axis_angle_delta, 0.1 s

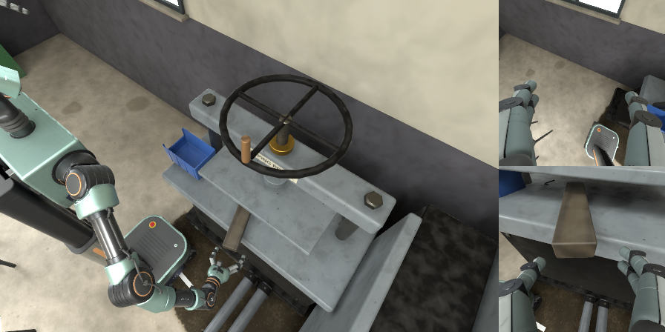R 237 -576 25, 84 23 -49, 31 -95 7, 109, tips 0 -64 146, 12 63 147, -12 63 146. L 301 484 716, 57 29 -77, 41 -91 -4, 126, tips 0 75 145, 12 -74 147, -12 -74 147. Camera 65 -825 1247, 41 33 -85, 62 -78 0

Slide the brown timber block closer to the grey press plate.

right position: 0.9 1.0 0.6; rotation: 0.53 -0.85 0.01 12.0; gripper: 11.0; thumb: 0.0 0.0 0.0; index: 0.0 0.0 0.0; middle: 0.0 0.0 0.0
left position: 0.0 0.0 0.0
